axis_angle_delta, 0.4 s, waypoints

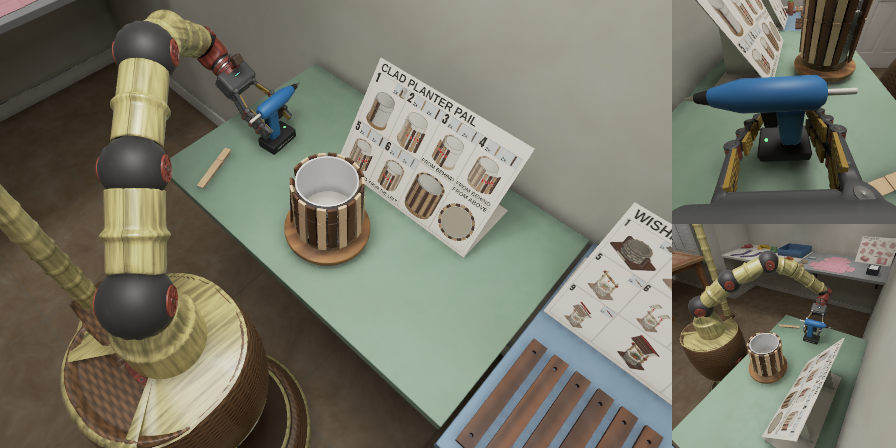R 590 297 80, 9 -87 -49, -100 -10 0, 71. Base. Camera 23 -472 1001, 40 38 -83, 69 -72 0

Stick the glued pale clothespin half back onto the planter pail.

position: -0.1 0.2 0.2; rotation: 0.78 -0.62 -0.03 0.1; gripper: 8.0
